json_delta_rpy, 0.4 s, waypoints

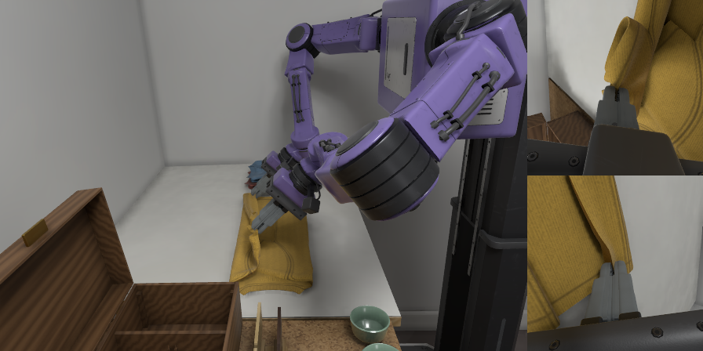R 454 -202 829, 71 -1 -71, 71 0 71, 2. L 425 115 893, 70 0 -71, -71 1 -70, 3. Base. Camera 364 848 1289, 6 -93 -36, -100 -4 -5

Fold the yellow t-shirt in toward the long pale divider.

{"right": {"position": {"x": -0.1, "y": 0.1, "z": 0.1}, "rotation": {"roll": 0.0, "pitch": -0.1, "yaw": 0.0}}, "left": {"position": {"x": -20.7, "y": 0.7, "z": -34.5}, "rotation": {"roll": -0.1, "pitch": -0.2, "yaw": 0.0}, "grip": 0.04}}
